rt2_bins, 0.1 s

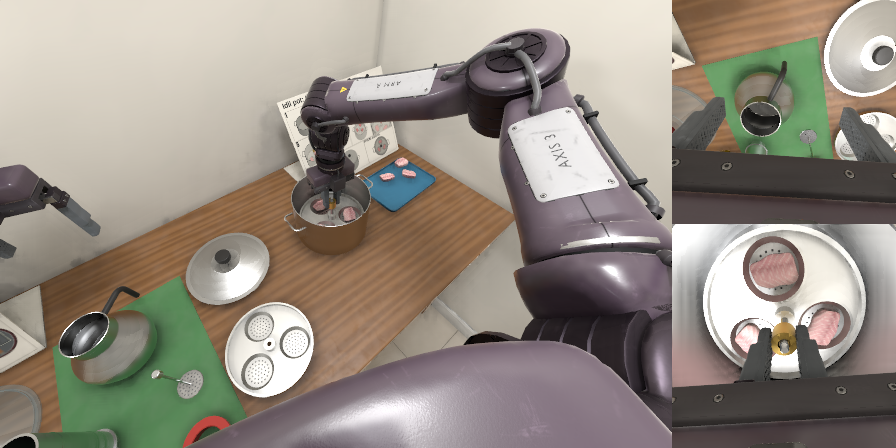R 581 -188 112, 0 0 -100, 17 -99 0, 22. L 516 323 282, 0 0 -100, 0 -100 0, 110. Base. Camera 127 -26 623, 58 -22 -79, -36 -93 0

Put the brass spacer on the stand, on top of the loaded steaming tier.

0 128 128 121 128 128 128 224 128 128 128 128 128 128 0 128 128 128
